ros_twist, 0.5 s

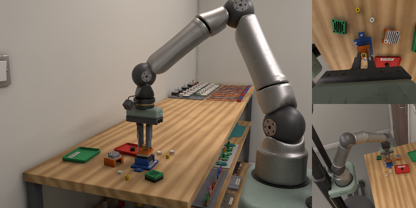R 458 54 75, 0 0 -100, 100 -10 0, 17. Camera 59 998 414, 35 -92 -20, -93 -36 0

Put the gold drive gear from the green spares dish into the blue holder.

twist: {linear: {x: 0.000, y: 0.000, z: -0.017}, angular: {x: 0.00, y: 0.00, z: 0.00}}
gripper: {position: 0.000}
